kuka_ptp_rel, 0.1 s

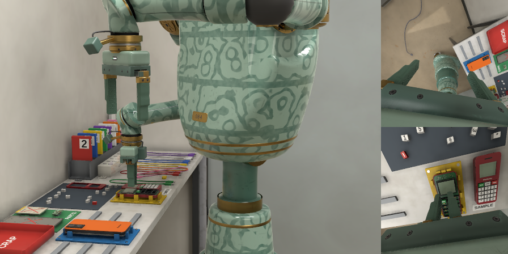R joints -37 5 20 121 48 -102 64, 130 -358 58, 0 -1 -100, -72 -69 0, 15. L joints 90 34 -89 102 124 -109 103, 441 135 360, 0 0 -100, 0 -100 0, 110. Torso joints 499. Base. Camera 1001 1070 503, -60 -78 -16, -79 61 0

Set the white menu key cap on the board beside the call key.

R: PTP_REL {A1 1.58, A2 2.65, A3 1.42, A4 -2.30, A5 2.57, A6 -0.42, A7 -1.72}
R: GRIP(25.9)
L: PTP_REL {A1 -0.01, A2 0.13, A3 0.02, A4 0.13, A5 -0.02, A6 0.03, A7 -0.01}
